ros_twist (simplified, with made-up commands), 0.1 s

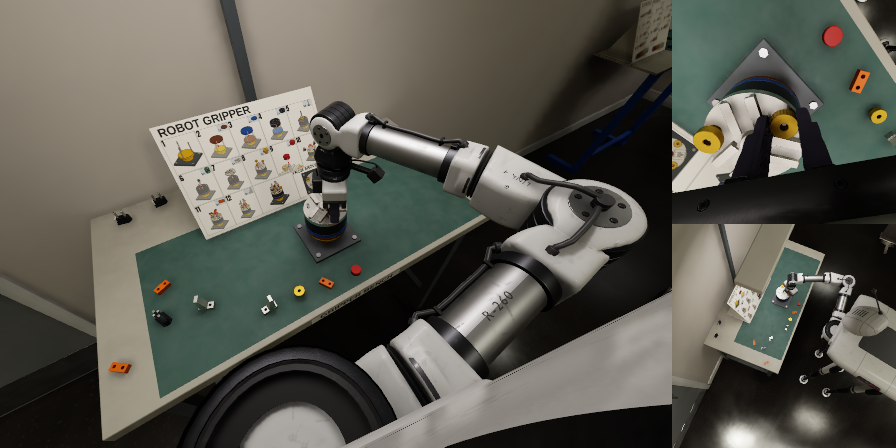R 643 -177 986, 0 0 -100, -94 34 0, 25. Base. Head -21 51. Camera 241 -28 1471, 59 -22 -78, -36 -93 0

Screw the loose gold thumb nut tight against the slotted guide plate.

twist: {linear: {x: 0.000, y: 0.000, z: 0.000}, angular: {x: 0.00, y: 0.00, z: -0.55}}
gripper: {position: 0.040}
cmd_vel: {linear: {x: 0.000, y: 0.000}, angular: {z: 0.00}}
head: {pan: 0.00, tilt: 0.00}
